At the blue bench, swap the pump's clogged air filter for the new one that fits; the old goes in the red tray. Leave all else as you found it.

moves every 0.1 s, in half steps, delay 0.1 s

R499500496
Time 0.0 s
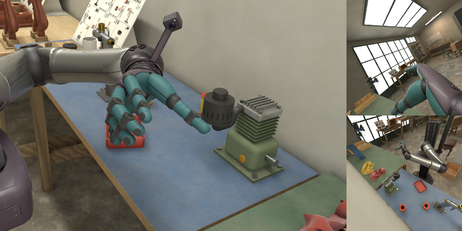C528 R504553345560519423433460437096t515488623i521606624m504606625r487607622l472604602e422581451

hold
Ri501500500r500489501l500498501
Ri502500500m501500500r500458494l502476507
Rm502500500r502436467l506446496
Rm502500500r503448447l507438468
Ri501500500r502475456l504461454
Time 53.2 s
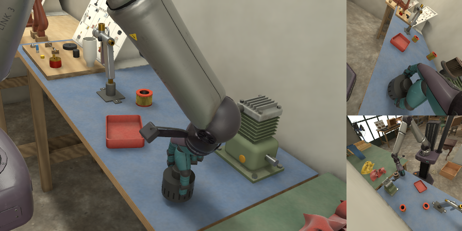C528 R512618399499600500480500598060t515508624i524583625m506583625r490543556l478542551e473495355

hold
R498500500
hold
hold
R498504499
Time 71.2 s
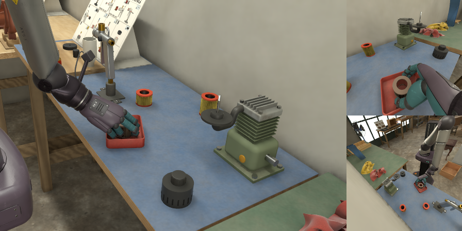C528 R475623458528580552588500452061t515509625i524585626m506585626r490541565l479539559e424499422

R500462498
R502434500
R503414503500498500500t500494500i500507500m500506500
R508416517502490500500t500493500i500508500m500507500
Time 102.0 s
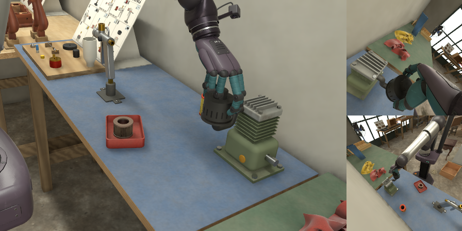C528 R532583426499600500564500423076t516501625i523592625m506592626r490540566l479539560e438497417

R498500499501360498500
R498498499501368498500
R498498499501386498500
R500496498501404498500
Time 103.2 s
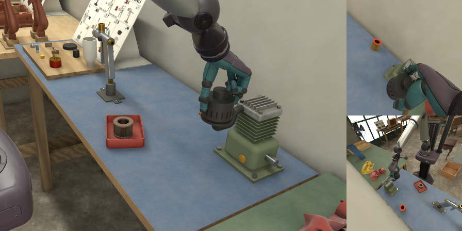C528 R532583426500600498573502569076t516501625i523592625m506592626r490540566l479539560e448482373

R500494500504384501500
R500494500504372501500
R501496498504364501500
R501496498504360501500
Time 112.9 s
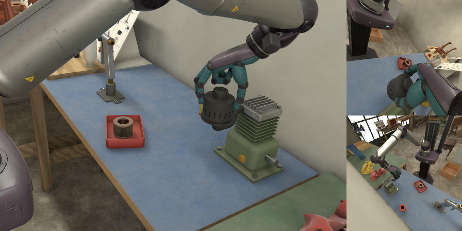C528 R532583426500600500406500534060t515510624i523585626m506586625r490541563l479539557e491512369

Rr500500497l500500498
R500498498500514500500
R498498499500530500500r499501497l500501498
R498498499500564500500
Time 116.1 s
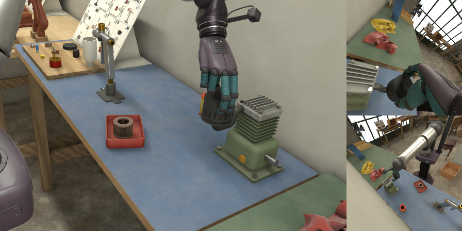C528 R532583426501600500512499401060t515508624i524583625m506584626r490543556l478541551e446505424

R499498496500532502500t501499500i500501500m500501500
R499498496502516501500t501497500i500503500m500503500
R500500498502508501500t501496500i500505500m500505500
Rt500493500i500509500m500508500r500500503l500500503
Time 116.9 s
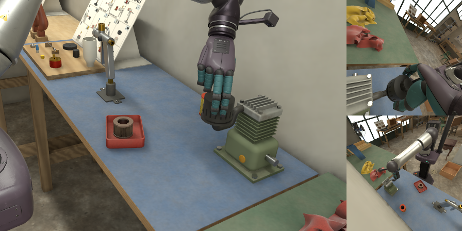C528 R532583426500600500486500401077t515500624i524592626m506592626r490541559l478540554e452510426

R500500498500482500500r500500502l500500502
R500500498500464500500
R500498498500430500500r500500502
R499498496500398500500r500500502l500500502
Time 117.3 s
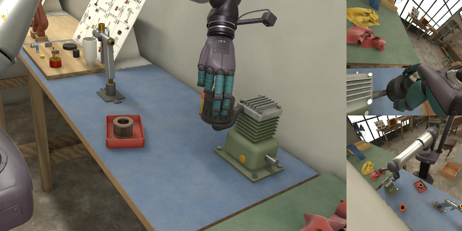C528 R532583426500600500493500400076t515501624i524592626m506592626r490541563l478540557e450509425

R497498497500376500500r500500502
R497498497500366500500l501500501
R498498499500362500500
R498500500500360500500
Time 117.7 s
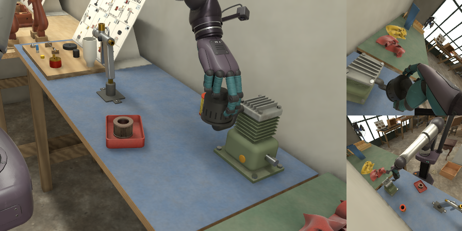C528 R532583426500600500550500413076t515502624i524592626m506592626r490541565l478540559e439498418

R498500499500358500500r500499501
R498500499501362498500
R498498499501378498500
R500496498501398498500
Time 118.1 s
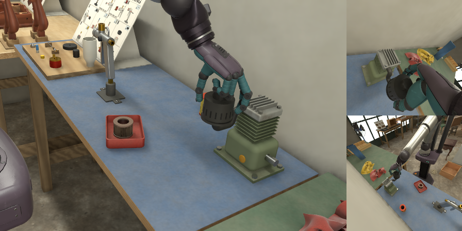C528 R532584426498600500596501471076t515502624i524592626m506592626r490540566l479540559e435486401

R500494498501412498500
R501494496501420498500
R501494496503424497500e541492416
R501496496502426500500
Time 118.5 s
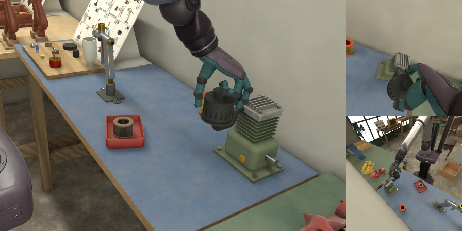C528 R532584426499600499597501524076t515502624i524592626m506592626r490540566l479540559e440482385

R501494498502426500500e546502427
R501496498502422500500
R500496498504412499500
R500496498504404499500
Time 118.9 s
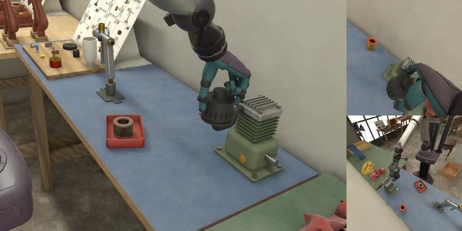C528 R532583426499600498579502561076t515502624i524592626m506592626r490540566l479540559e447482374

R502494500504390501500
R502494500504376501500
R501494498504366501500
R500496498504362501500
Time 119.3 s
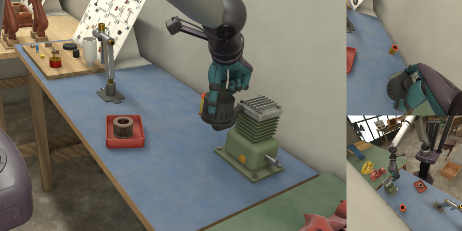C528 R532583426500600498534502594076t515502624i524592626m506592626r490540566l479540559e459487362

R499498496502362501500
R499498496500360502500
R499500496500360502500
R499500496499364502500
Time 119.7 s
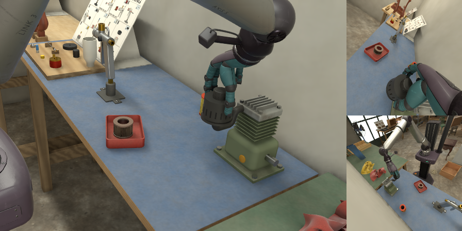C528 R532583426501600500461501592076t515502624i524592626m506592626r490540566l479540559e477498358

R499500494499384502500
R499500496499412502500t500505500i500496500m500496500
R497500497499442502500t500513500i500489500m500488500
R498500499499466502500i500489500
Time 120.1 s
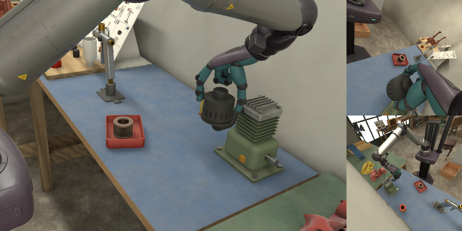C528 R532583426501600501413500548074t515502624i524591626m506592626r490540566l479540559e489510365

R498500499498482500500t500503500i500499500m500499499r500500499
R498500499498492500500t500513500i499496500m500496499r500501498l500500499
Rt501525498i499491500m500490498r500500497l500500497
Rt502531495i499486499m500486497r500500497
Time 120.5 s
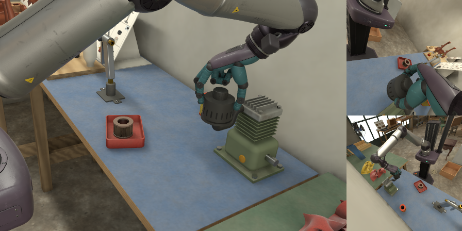C528 R532583426500600500406500535063t515508624i524586626m506586625r490540566l479540559e491513368

R498498499r500500497
Rt502531494i499484498m500484497r500500497l501501498
R498498499500502500500r500500497l501501498
R498498499500514500500r500500497l500501498
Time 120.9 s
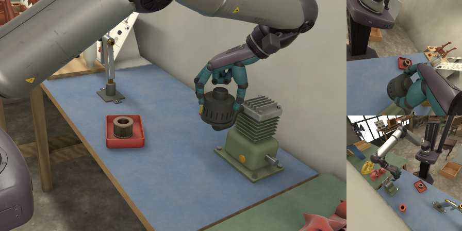C528 R532583426500600500406500534060t515510625i524585625m506586625r490540562l479540556e491513368

R498498499500534500500i498485499r500500497l500500498
R498498499500566500500
R498498499500598500500r500501498l500500498
R498498499502622500500
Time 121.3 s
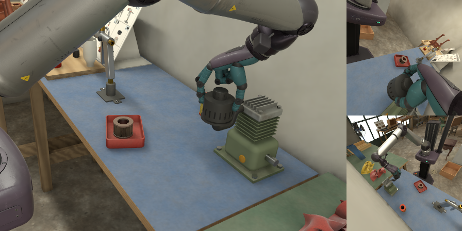C528 R532583426500600499415500553060t515510625i524585625m506586625r491540559l479541553e489510366

R498498499502634500500e409414459
R498498499502638500500r499501499l500501499
R500498500502640500500
R500498498502640500500
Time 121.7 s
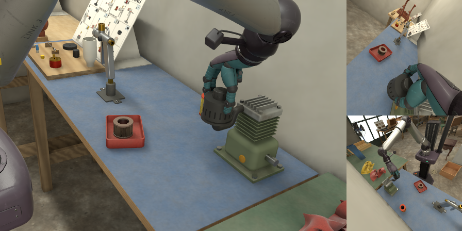C528 R532583426500600499471500596060t515510625i524585625m506585625r490541557l478541552e477498359

R501498498500640500500r500501499
R501498498500632498500
R501500498500624498500
R501500496500610498500
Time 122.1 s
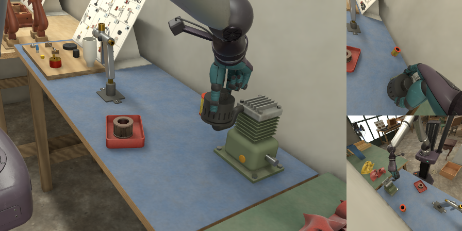C528 R532583426499600499544501590060t516510625i524585625m506585625r490542556l478542551e459487362

R501498496501596498500
R501498496500584498500
R501498496500578498500t500530495m500486498r500501499e446492573
R501498498500574498500
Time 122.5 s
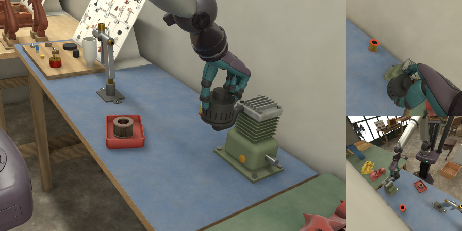C528 R532583426499600500583501556060t517510625i524585625m506585625r490542556l478542551e447482373

R501498496500574498500e458504572
R501498496500576498500
R503498495500578500500
R503498495500594500500
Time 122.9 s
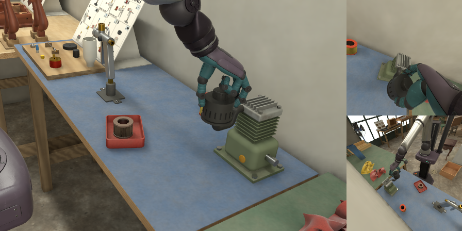C528 R531583426499600500598501519060t516510625i524585625m507586625r490543556l478542551e440482385

R502498493498614499500
R502498493498630499500
R500498494498638499500
R500498494498640499500
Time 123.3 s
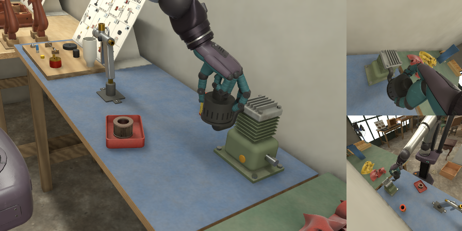C528 R532583427499600501592501460060t516510625i524584626m507585625r490543556l478542551e435486401

R500498494498640500500
R499498494498640500500
R499498494500638500500t500532494i498487499
R499500494500618502500
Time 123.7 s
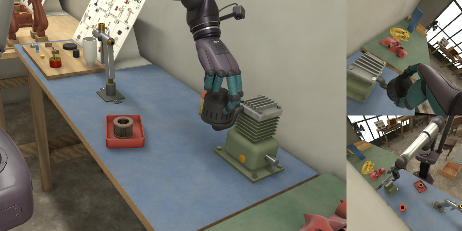C528 R532583426501600500539500408060t515509625i524583626m507584625r490543556l478542551e440498418

R499500494500590502500t500526496i499490499m500489498
R497500495501558504500t501510500i500496500m500496500
R497500495500536502500t501499500i500501500m500501500
Rt501497500i500503500m500503500
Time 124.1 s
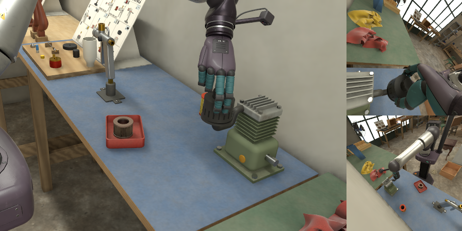C528 R532583426501600500492500400061t515508625i525584626m507585626r490543556l478542551e450508425

Rt500496500i500505500m500505500
Rt500494500i499508500m500507500r500499502l500500502
Ri499506500m500505500r500498506l500499503
Rt500498500r500499505
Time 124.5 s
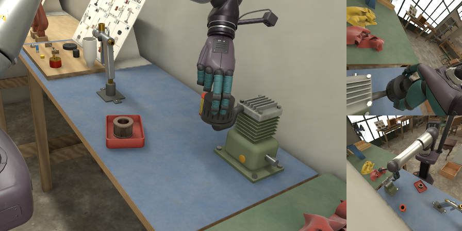C528 R532583426501600499486500401074t515502625i524590626m507591626r490542557l478542552e451510426

R500500498500500502500r500499503l501498505
Rt500501500r500498504l500499503
Rt500501500l500500503
Rl500500502
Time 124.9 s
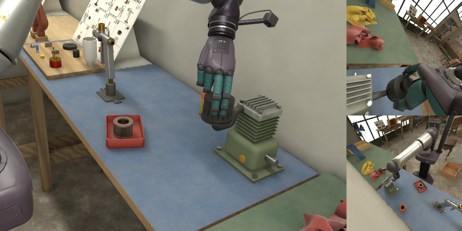C528 R532583426500600500486500401076t515501625i524592626m507592626r490540563l478540557e452510426

R500500498500486500500r500500502
R500498498500466500500
R500498498502432500500l501500501
R500498498502402500500r500501501
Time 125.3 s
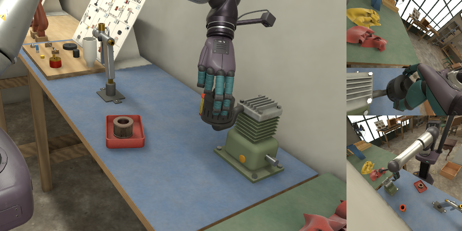C528 R532583426500600500496500400076t515501625i524592626m507592626r490539565l478540559e451509425

R499498496500378500500l500499501
R499498496500366500500
R498498499500362498500
R498500499500360498500
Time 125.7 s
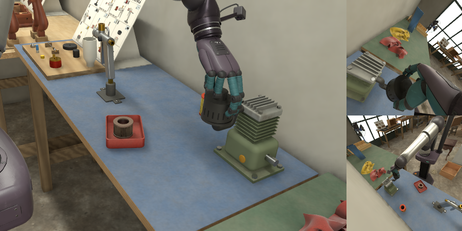C528 R532583426499600500556500417076t515501625i524592626m507592626r490540566l478539560e440498418

R498500499500360498500
R498500499500362500500
R498498499502376500500
R498496499501394498500
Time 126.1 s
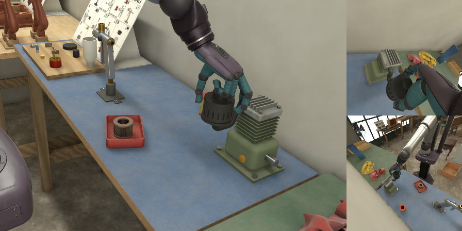C528 R532584426498600499598501478076t515501625i524592626m507592626r490540566l478539560e435487402

R500494498503410497500
R500494498501420498500
R501494496501424498500
R501496496501426498500e542496422
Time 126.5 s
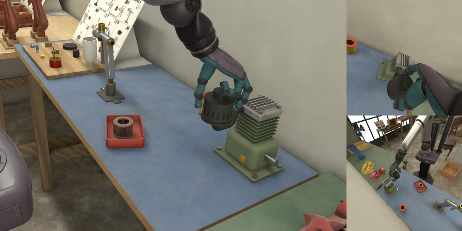C528 R532584426499600499596501528076t515501625i524592626m507592626r490540566l478539560e440482386

R501496496504426499500
R501496498502422500500
R501496498502414500500
R501494498504404499500e571524423
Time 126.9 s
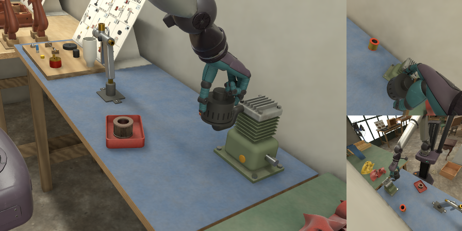C528 R532584426499600498577501564076t515501625i524592626m507592626r490540566l478539560e447482373

R501494498504390501500
R500494500504378501500
R500494500504368501500
R500496498504362501500
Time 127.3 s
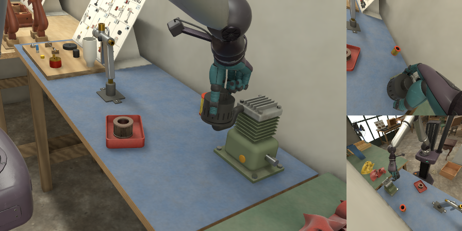C528 R532583426500600498527502596076t515501625i524592626m507592626r490540566l478539560e459486362

R501496496502360501500
R501498496502360501500
R499498496500362502500
R499500496499364502500
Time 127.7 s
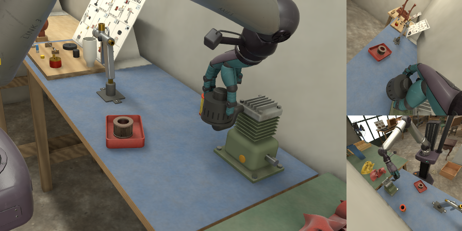C528 R532583426501600500454501589076t515501625i524592626m507592626r490540566l478539560e476498358

R499500494499382502500
R499500496499408502500t500502500i500498500m500497500
R499500496499438502500t500511500i500490500m500488500
R497500497499462502500i500490500
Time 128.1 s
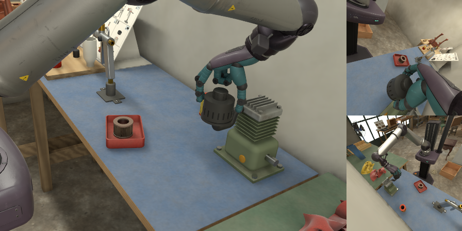C528 R532583426501600501411500545073t515502625i524591626m507590626r490540566l478539560e489510365

Rt500510500i500490500m500495500
Rt500502500i500501500m500498499
Rt501515499i499496500m500493498r500500497l501501498
Rt502526497i499490499m499487497
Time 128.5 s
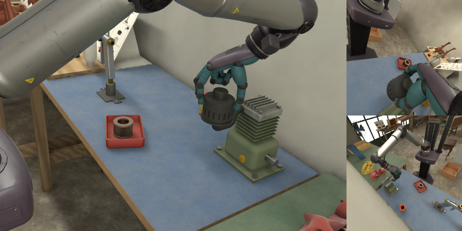C528 R532583426500600500406500534063t515508625i524586626m506586626r490540566l478539560e491513368

Rt502528496i499488499m500485497r500500497l501501497
Rt502530494i499484498m500482496r500500497
Rt502530494m500481496l500500498
Rr500500497l500500498
R498498499500506500500r500500497l500500498
R500498498500520500500
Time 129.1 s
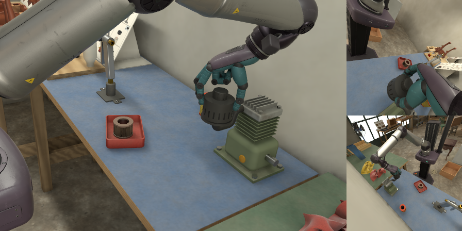C528 R532583426500600500406500534059t515510624i524584625m506585625r490540561l479540556e491513368

R500498498500546500500t502529495i499486499m500483497r500501497l500501498
R500498498500580500500
R500498498500610500500t502527496i499487499m500484497l500501498
R500498498500630500500t502526496r499501499l500501498
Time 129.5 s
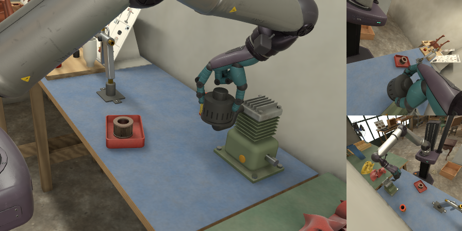C528 R532583426500600500415500552060t515510624i524584625m506585625r491541558l479541553e489510365

R500498498500638500500r499501499
R500498498500640500500t502525496i498488499
R500498498500642500500
R500498498500642498500r500501499
